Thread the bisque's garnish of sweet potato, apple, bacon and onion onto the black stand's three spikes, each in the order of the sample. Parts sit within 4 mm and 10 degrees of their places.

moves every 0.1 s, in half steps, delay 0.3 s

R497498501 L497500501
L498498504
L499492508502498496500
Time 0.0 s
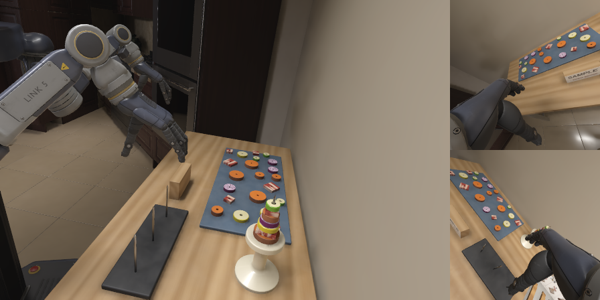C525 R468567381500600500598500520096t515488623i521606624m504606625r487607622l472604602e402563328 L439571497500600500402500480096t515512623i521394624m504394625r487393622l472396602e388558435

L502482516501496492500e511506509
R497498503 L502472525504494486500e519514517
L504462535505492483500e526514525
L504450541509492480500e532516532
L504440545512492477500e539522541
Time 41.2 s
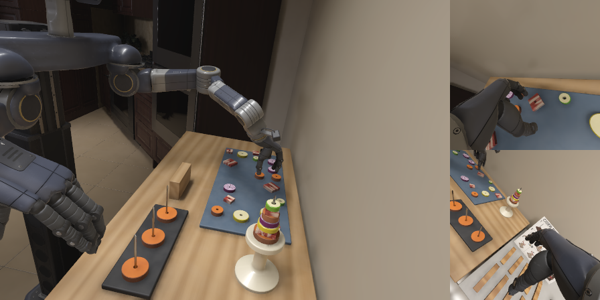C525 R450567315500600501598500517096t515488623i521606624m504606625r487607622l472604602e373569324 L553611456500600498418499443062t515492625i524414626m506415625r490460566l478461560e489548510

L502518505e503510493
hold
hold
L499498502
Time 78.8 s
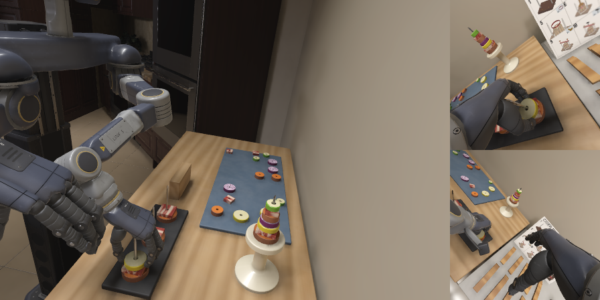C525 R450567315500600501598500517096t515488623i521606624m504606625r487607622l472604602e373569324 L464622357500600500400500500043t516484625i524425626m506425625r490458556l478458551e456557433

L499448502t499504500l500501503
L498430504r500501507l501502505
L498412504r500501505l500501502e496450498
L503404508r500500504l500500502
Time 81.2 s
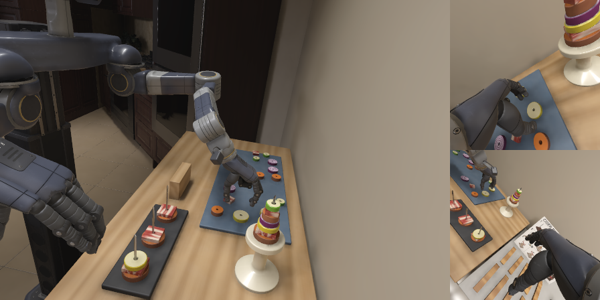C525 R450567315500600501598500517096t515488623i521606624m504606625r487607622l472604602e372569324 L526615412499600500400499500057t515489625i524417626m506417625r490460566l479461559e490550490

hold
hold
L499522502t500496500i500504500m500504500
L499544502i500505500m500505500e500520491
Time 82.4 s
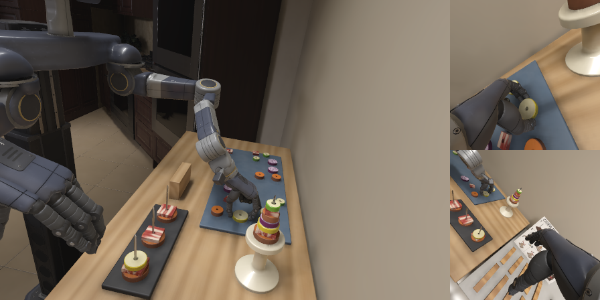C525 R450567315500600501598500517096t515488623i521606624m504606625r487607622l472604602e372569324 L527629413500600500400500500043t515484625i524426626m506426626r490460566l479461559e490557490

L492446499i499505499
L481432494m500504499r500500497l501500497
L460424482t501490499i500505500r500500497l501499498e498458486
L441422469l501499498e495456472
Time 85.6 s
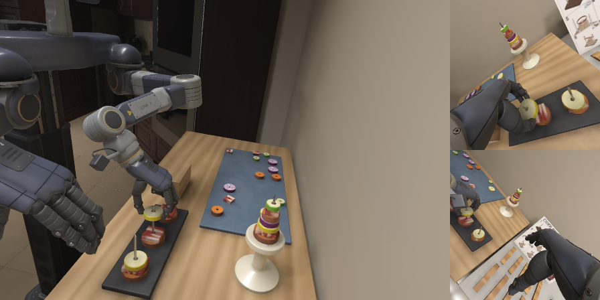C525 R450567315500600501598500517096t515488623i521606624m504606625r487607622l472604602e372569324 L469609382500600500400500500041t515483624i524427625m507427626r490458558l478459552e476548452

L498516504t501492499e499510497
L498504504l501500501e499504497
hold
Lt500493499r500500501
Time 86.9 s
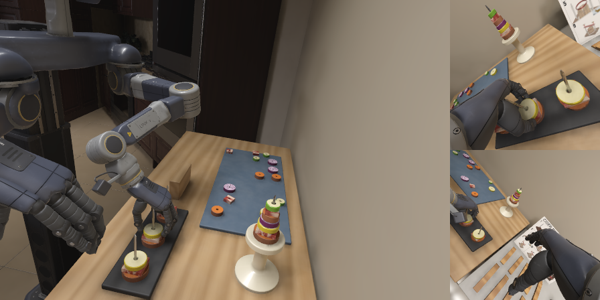C525 R450567315500600501598500517096t515488623i521606624m504606625r487607622l472604602e372569324 L468622382500600500400500500044t516485624i524425625m507426626r490458558l479459553e475554451

L498428504r500503504l501502503
L499408502r500503504l500502503e497448503
L506400505i499500500l500502503
L537418521r500500502l500500502
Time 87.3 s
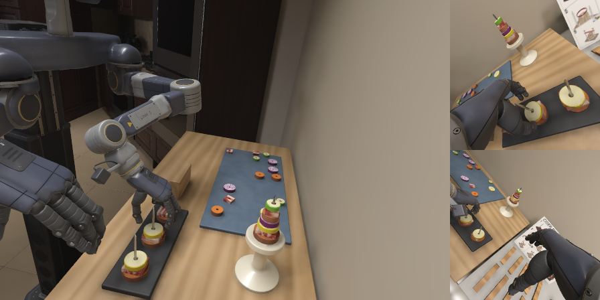C525 R450567315500600501598500517096t515488623i521606624m504606625r487607622l472604602e372569324 L469613382500600500400500500056t515489624i524418625m507418626r490458560l478460555e476551451

L571448538r500500502l501500502
L592478550
L597496552r500499501l500500501e532492567
L598506550r500499501
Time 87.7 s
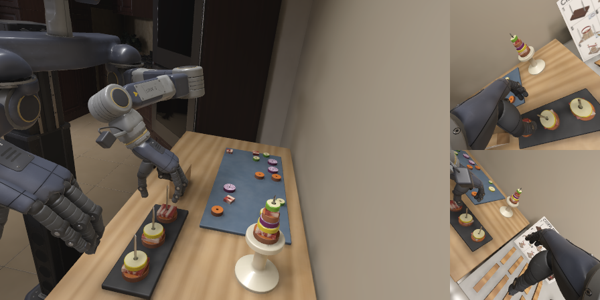C525 R449567315500600501598500517096t515488623i521606624m504606625r487607622l472604602e373569324 L474595384500600500400500500057t515490624i523417625m507417626r490461564l479461558e477541455

L596508549
L596512549
L598518550e517510556
L597522552e513510550
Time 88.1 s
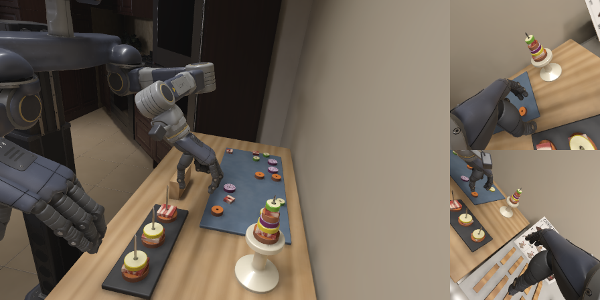C525 R450567315500600501598500517096t515488623i521606624m504606625r487607622l472604602e373569324 L496594394500600500400500500057t515490624i523417625m507417626r491460565l479461559e484539470

L595526551e511516544
L593532548e509524539
L593536548e507526534
L590540549e506528527
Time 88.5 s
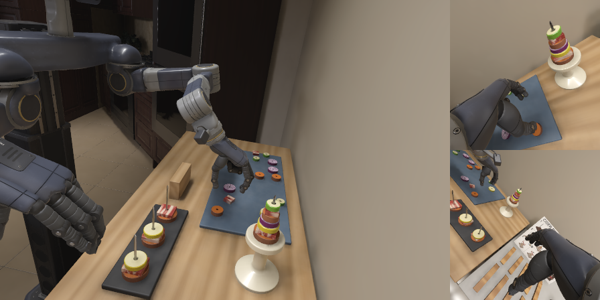C525 R450567315500600501598500517096t515488623i521606624m504606625r487607622l472604602e372569324 L517599404500600500400500500057t515490624i523417625m507417626r490460566l479461559e488542483

L586546547e505534518
L574552540e504534506
L560554533
L537548521
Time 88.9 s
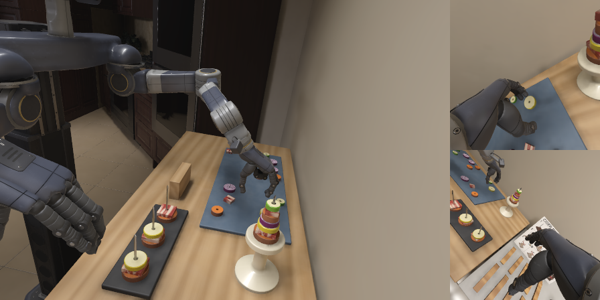C525 R450567315500600501598500517096t515488623i521606624m504606625r487607622l472604602e372569324 L537607414499600500400499500057t515490624i523417625m507417626r490460566l479461559e490547490

L517538512
L505520504501500498500
hold
hold
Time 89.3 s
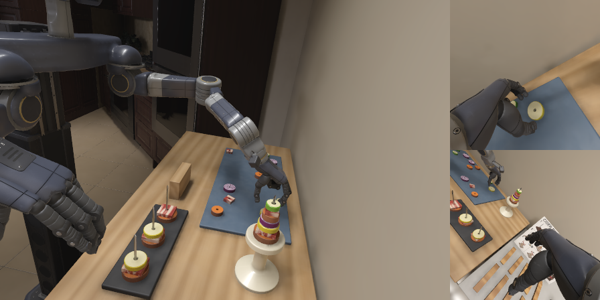C525 R450567315500600501598500517096t515488623i521606624m504606625r487607622l472604602e373569323 L549618420499600500400499500057t515490624i523417625m507417626r490460566l479461559e490554492

L497498503
L498502504t500495500i500504500m500504500
L499520502i500505500m500505500
L499540502t500495500i500505500m500505500
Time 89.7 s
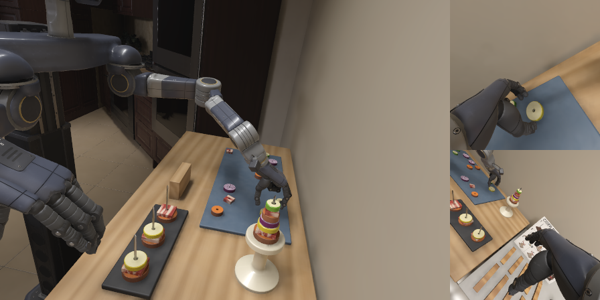C525 R450567315500600501598500517096t515488623i521606624m504606625r487607622l472604602e373569323 L549620420500600500400500500057t515490624i523417625m507417626r490460566l479461559e490556492

L497542501t500496500i500505500m500506500
L497532501t500496500i500505500m500506500
L499516502t500496500i500505500m500506500
L498504504t500501500i500505500m500501500
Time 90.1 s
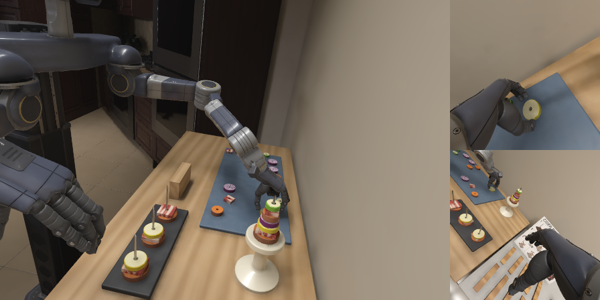C525 R450567315500600501598500517096t515488623i521606624m504606625r487607622l472604602e373569323 L550626420500600501400500500047t515485624i523422625m507422626r490460566l479461559e490559491

Lt500496500i500501500m500502500e500496496
L497500503t501491499i500502500m500503499r500499498l500499498
L497486503t501489499m500504499r500500497l501500497
L497468503t501489498i500504499m500506498l501499497
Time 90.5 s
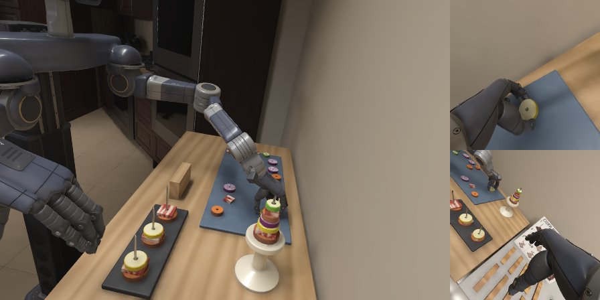C525 R450567315500600501598500517096t515488623i521606624m504606625r487607622l472604602e373569323 L550629419500600500400500500043t515484625i524427626m507426626r490460566l479461559e490561491

L493446501i500506499r500500497l501499497
L480434500t500491499r500500497
Re504500500 L456428496l500500498e500456511
L432428490i499505499r499500497l500500498e499454513
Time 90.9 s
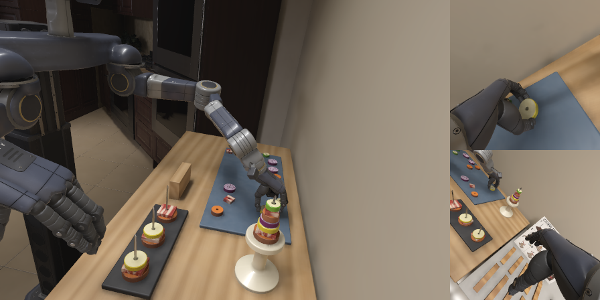C525 R450567315500600501598500517096t515488623i521606624m504606625r487607622l472604602e372569324 L549624420500600500400500500041t515482624i524426626m507426625r491460563l479461556e490559491

L416434487e498456505
L408444485i499504499m499505499r500499497l500499498
L404452485
L400456484e496472489
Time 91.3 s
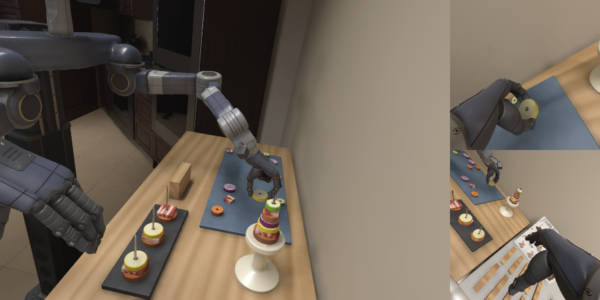C525 R450567315500600501598500517096t515488623i521606624m504606625r487607622l472604602e373569324 L538609418500600500400500500041t515483625i524427625m507427625r490460559l479460554e490550494

L398462483r499499499l500499499e496474481
L395468484e494476473
L392476482e495484467
L392482482r500499499e494486460
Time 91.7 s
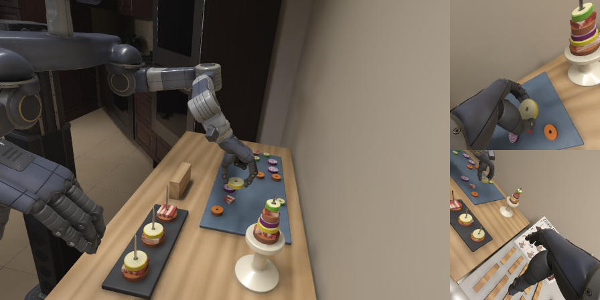C525 R450567315500600501598500517096t515488623i521606624m504606625r487607622l472604602e373569324 L518599414501600500400501500041t515483625i523427625m506427625r491459557l479459552e490543494

L393490481e493490453
L394496481e491496446
L402502485e489500445
L414508488e486492448
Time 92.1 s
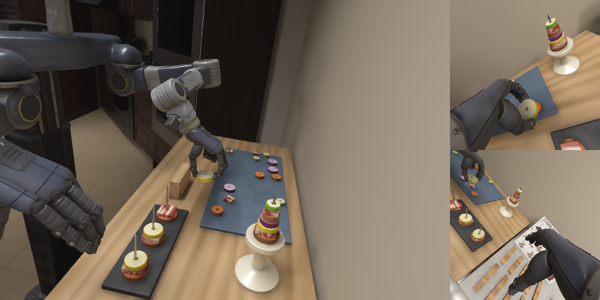C525 R450567315500600501598500517096t515488623i521606624m504606625r487607622l472604602e373569324 L495594410501600500400501500041t515483625i523427625m506427625r490458556l478458551e488538488

L438514492e485482460
L462516496e489486475
L482510501
hold
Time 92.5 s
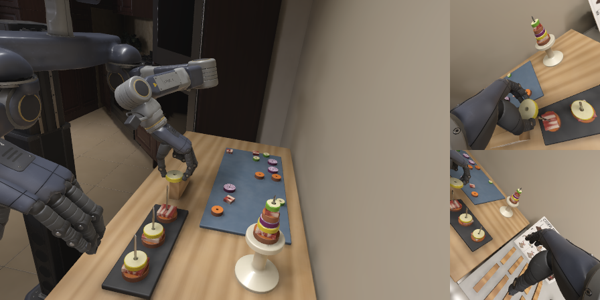C525 R450567315500600501598500517096t515488623i521606624m504606625r487607622l472604602e373569324 L475596407501600500400501500041t515483625i523427625m506427625r490458556l478458551e486537476

hold
hold
L502504501
L506512501
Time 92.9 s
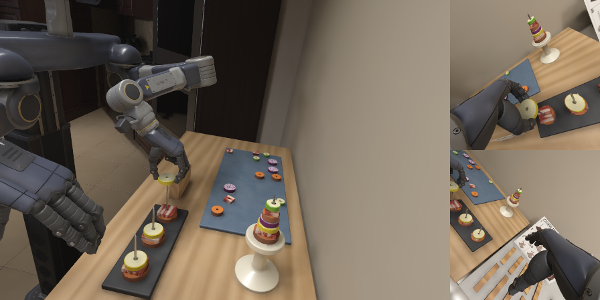C525 R450567315500600501598500517096t515488623i521606624m504606625r487607622l472604602e373569324 L472598406500600501400500500041t515483625i523427625m506427625r490458556l478458551e484535473

L504520502
L501526503
L498534504
L498542504
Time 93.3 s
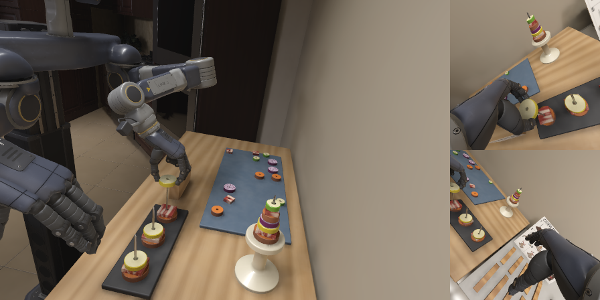C525 R450567315500600501598500517096t515488623i521606624m504606625r487607622l472604602e373569324 L473600406500600501400500500041t515483625i523427625m506427625r490458556l478458551e485537473

L498550504e504524495
L499556502e503528493
L499560502e503530493
L498556504e501530492
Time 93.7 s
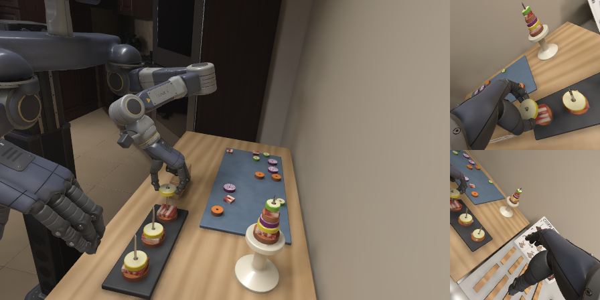C525 R450567315500600501598500517096t515488623i521606624m504606625r487607622l472604602e373569324 L473608406500600501400500500041t515483625i523427625m506427625r490458556l478458551e485540472

L498538504e502520496
L498518504e501510498
Le499502497
hold
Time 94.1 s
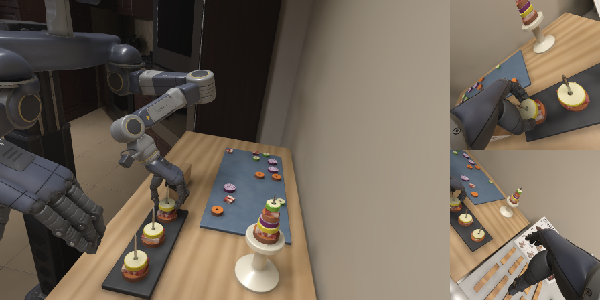C525 R450567315500600501598500517096t515488623i521606624m504606625r487607622l472604602e373569324 L473620406500600501400500500041t515483625i523427625m506427625r490458556l478458551e485547470

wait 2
L501500503t500495500i500502500m500502500
Lt500499500i500500501m500501500
Lt500501500i500498500m500498500
L498498504t500502500i500497500m500497500
L498486504t500504500i500496500m500496500
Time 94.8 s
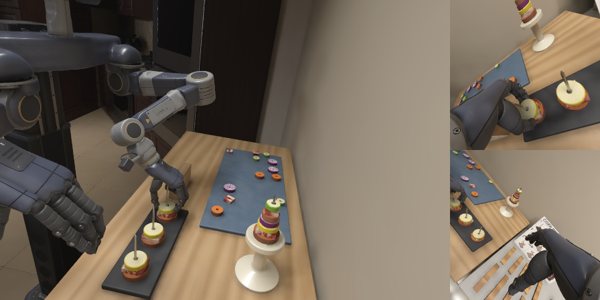C525 R450567315500600501598500517096t515488623i521606624m504606625r487607622l472604602e373569324 L473621406500600500400500500041t515483625i523427625m506427625r490458556l478458551e485548469

L499468502t500504500i500495500m500494500r500501502l500501501
L499444502t500502500r500503503l500500503
L497426503t500500499r500501506l500501504e498460510
L498408504r500501504e497448516
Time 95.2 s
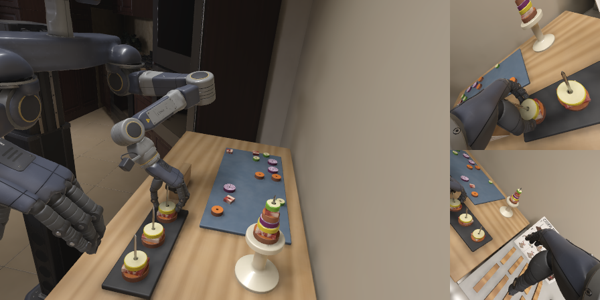C525 R450567315500600501598500517096t515488623i521606624m504606625r487607622l472604602e373569324 L473620406500600501400500500048t515487625i523423626m506423626r490458556l478458551e485546470

L505400509t500499500r500500503l501502504e495444522
L531420534r500500502
L556450560r500500502l501501503
L573478576r500500502
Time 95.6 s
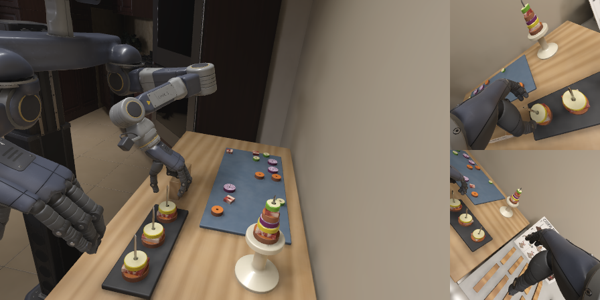C525 R450567315500600501598500517096t515488623i521606624m504606625r487607622l472604602e373569324 L473605406500600500400500500052t515487624i523420625m506419626r490460561l478459555e485539472

L581494580r500500502l500500502e507494606
L581502580r500500502e500498607
L579504579e494504602
L578506581e487508597
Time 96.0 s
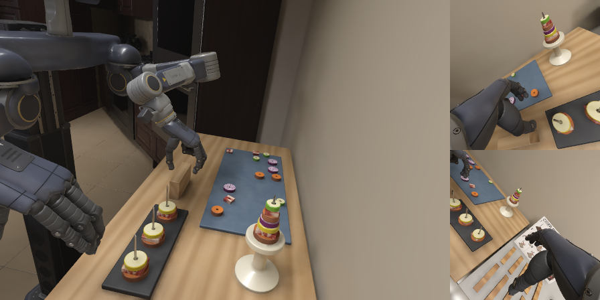C525 R450567315500600501598500517096t515488623i521606624m504606625r487607622l472604602e373569324 L486593419500600500400500500052t515487625i523420625m506419626r490460564l479461559e487533495

L578506581e482510595
L578508581e478512584
L581510580e479530576
L581514580e481550572
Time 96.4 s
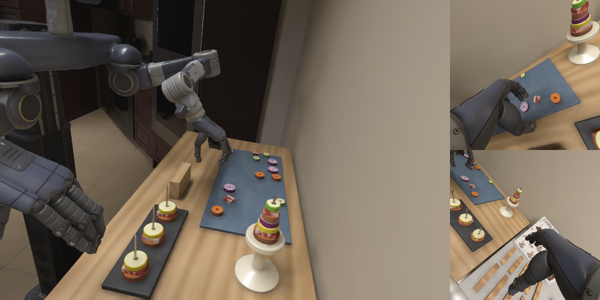C525 R450567315500600501598500517096t515488623i521606624m504606625r487607622l472604602e373569324 L502594434500600500400500500052t515487625i523420625m506419626r490460566l478461560e486533511

L579516579e479544563
L579518579e476530555
L577520578e476520544
L575522577e480522535
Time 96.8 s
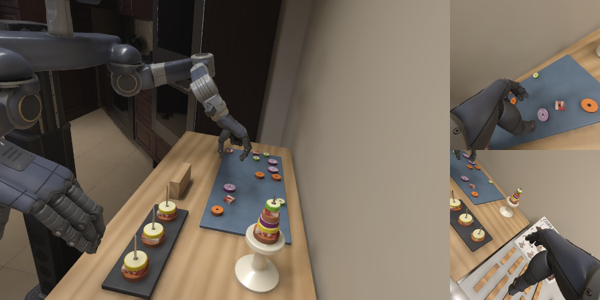C525 R450567315500600501598500517096t515488623i521606624m504606625r487607622l472604602e373569324 L519597450500600500400500500052t515487625i523420625m506419626r490460566l478461560e481540529

L575524577e483522529
L577528578e489526519
L575530577e491526516
L574532575
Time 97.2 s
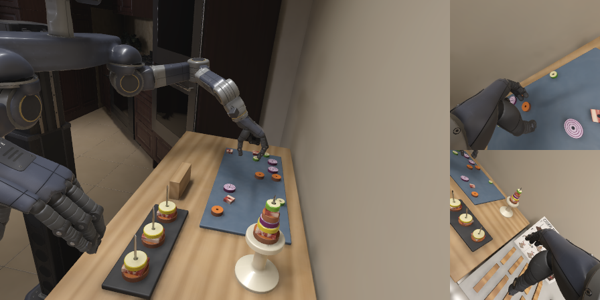C525 R450567315500600501598500517096t515488623i521606624m504606625r487607622l472604602e373569324 L537601467500600500400500500052t515487625i523420625m506419626r490460566l478461560e476545539

L573536572
L566542564
L553548554e507534490
L531544534e507526490
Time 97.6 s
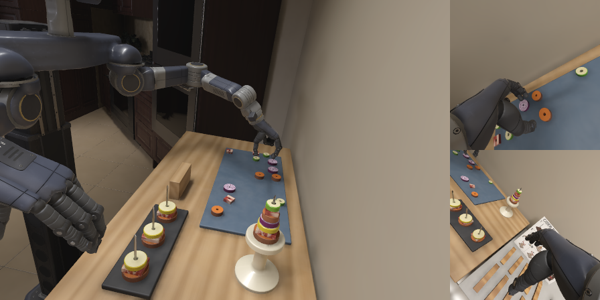C525 R450567315500600501598500517096t515488623i521606624m504606625r487607622l472604602e373569324 L554608483499600500400499500052t515487625i523420625m506419626r490460566l478461560e475551542

L515536515e503518493
L503520503
hold
hold
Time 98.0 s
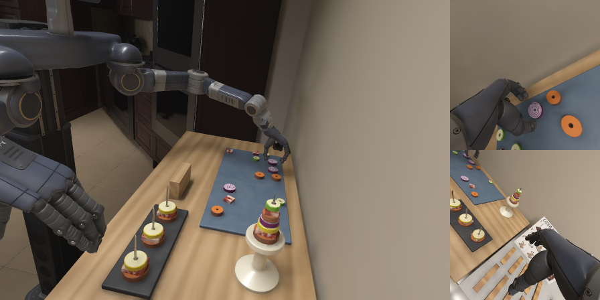C525 R450567315500600500598500517096t515488623i521606624m504606625r487607622l472604602e372569324 L566618495499600500400499500052t515487625i523420625m506419626r490460566l478461560e476558541

L497498501
hold
hold
hold
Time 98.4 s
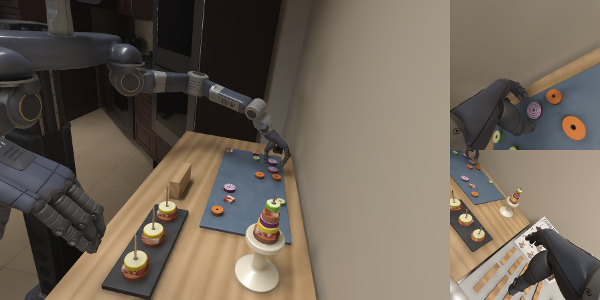C525 R450567315500600501598500517096t515488623i521606624m504606625r487607622l472604602e373569324 L567620495500600500400500500052t515487625i523420625m506419626r490460566l478461560e476559541

L498498499
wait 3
L500522500t500495500i500505500m500505500
L500542500
L498544499t500495500i500505500m500505500
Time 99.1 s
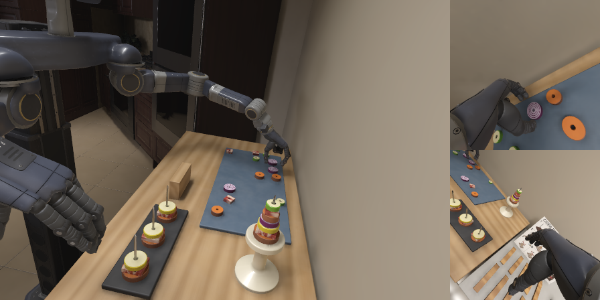C525 R450567315500600501598500517096t515488623i521606624m504606625r487607622l472604602e373569324 L567620495500600500400500500052t515487625i523420625m506419626r490460566l478461560e476559541

L497530501t500495500i500505500m500505500
L497516501t500496500i500505500m500505500
Lt500496500i500505500m500505500
Lt500500499i500503500m500506500
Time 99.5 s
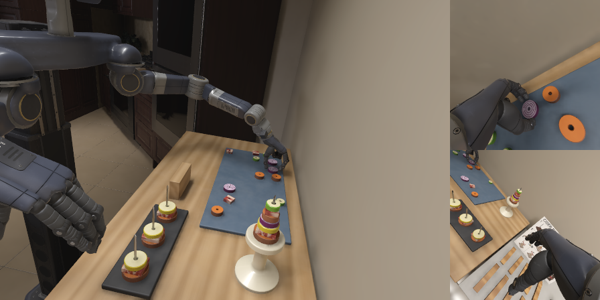C525 R450567315500600501598500517096t515488623i521606624m504606625r487607622l472604602e373569324 L567628494500600500400500500042t515482625i523425625m506425626r490460566l478461560e476564539

L499502502t500498499i500501499m500501499
L499488502t500492499i500503499m500502499r500500499l501500499
L496470500t501488498i500503499m500502499r500500497l501500497e501482503
L490446493m500503499e503468503
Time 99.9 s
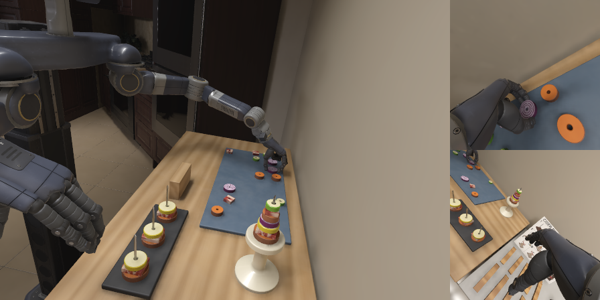C525 R449567315500600501598500517096t515488623i521606624m504606625r487607622l472604602e373569324 L567629494500600500400500500037t515481625i524429626m506429626r490460566l478461560e476564539

L480432480t501491499i499505500m500504499r500500497l501500497e500462504
L464434453t500492499i499505499m500505499r500500497l501500497e502460501
L449444432
L440458419r500500497l500500498
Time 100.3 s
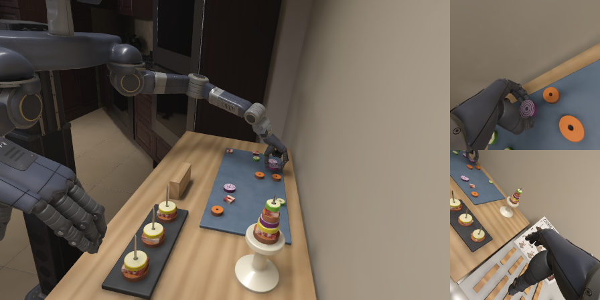C525 R450567315500600501598500517096t515488623i521606624m504606625r487607622l472604602e373569324 L566623494500600500400500500035t515479624i524429625m506429625r490460563l479461557e476560540

L435466414m500504499r500499497l500500498e513478482
L433472413e515474476
L435472414r500499498l500499498e518474469
L434474412e522478460
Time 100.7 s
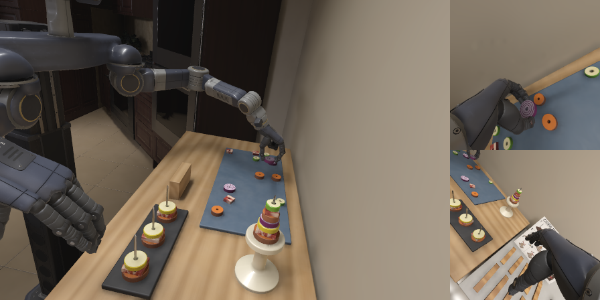C525 R450567315500600501598500517096t515488623i521606624m504606625r487607622l472604602e373569324 L557611481500600500400500500034t515479624i523430625m506430625r490460560l479461555e477553540

L434474412e526482452
L434474412r499499499l500499499e527482444
L433476413e526484442
L433480413e526488433
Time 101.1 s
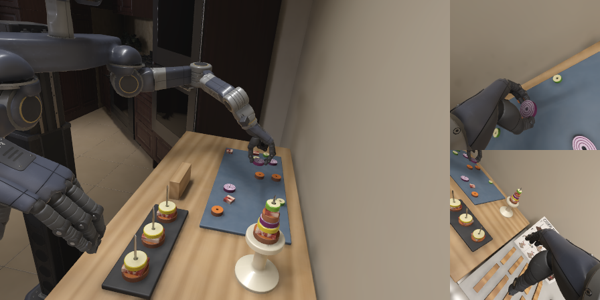C525 R450567315500600501598500517096t515488623i521606624m504606625r487607622l472604602e373569323 L540604459500600500400500500034t515479624i523430625m506430625r491459557l479460552e482547531

L434480412r500499499l500499499e524488427
L434482412e521488419
L433484413e517490413
L433486413e512494409
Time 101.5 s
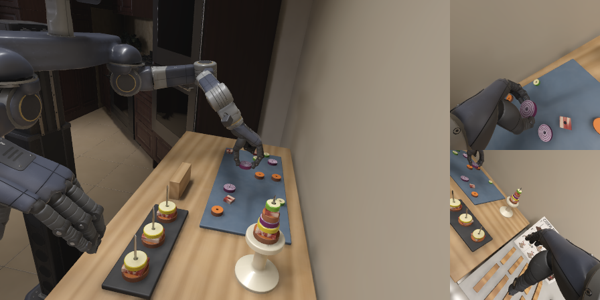C525 R450567315500600501598500517096t515488623i521606624m504606625r487607622l472604602e373569324 L528600442500600500400500500034t515479624i523430625m506430625r490459557l478459551e486544520

L433486413497500501500e507498407
L433488413e500498406
L433490413e493494403
L432492411e486496399
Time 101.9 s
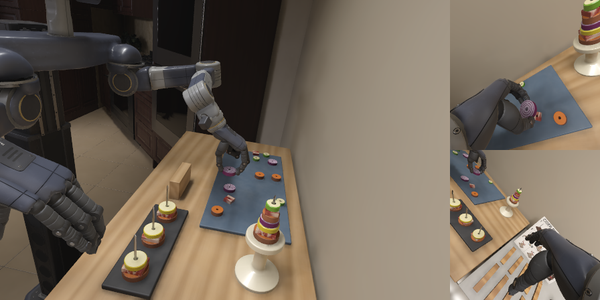C525 R450567315500600501598500517096t515488623i521606624m504606625r487607622l472604602e373569324 L514597423500600501400500500034t515479624i523430625m506430625r490458556l478458551e489542502

L432494411e478502396
L433496413e472508400
L433498413e463506400
L433498413e455506404
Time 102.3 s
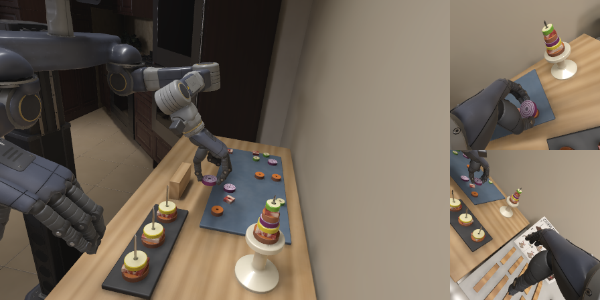C525 R450567315500600501598500517096t515488623i521606624m504606625r487607622l472604602e373569324 L499595403500600500400500500034t515479624i523430625m506430625r490458556l478458551e488541481

L433498413e446506404
L432500413e439510407
L433500415e432512413
L437502421e426508421
